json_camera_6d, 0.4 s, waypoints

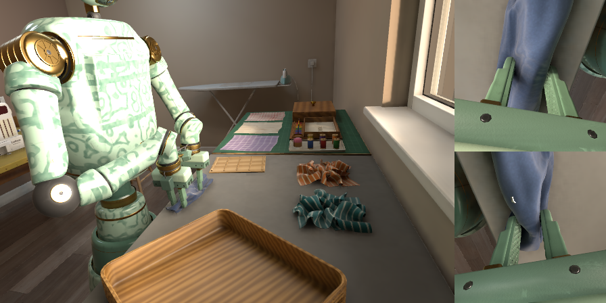R -150 160 913, 13 88 46, 95 2 -31, 25. L -115 120 1017, 5 97 25, -95 -2 30, 34. Base. Camera 454, -8 -94 -33
{"right": {"position": [-0.150, 0.160, 0.913], "rotation": [0.281, -0.475, 0.834, 0.950, 0.018, -0.311], "gripper": 0.025}, "left": {"position": [-0.115, 0.120, 1.017], "rotation": [-0.296, 0.257, -0.920, -0.954, -0.024, 0.300], "gripper": 0.034}, "base": [0.000, 0.000, 0.000]}

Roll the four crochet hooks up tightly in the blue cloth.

{"right": {"position": [-0.150, 0.159, 0.914], "rotation": [0.281, -0.473, 0.835, 0.952, 0.031, -0.303], "gripper": 0.027}, "left": {"position": [-0.116, 0.120, 1.017], "rotation": [-0.298, 0.259, -0.919, -0.954, -0.038, 0.299], "gripper": 0.049}, "base": [0.000, 0.000, 0.000]}
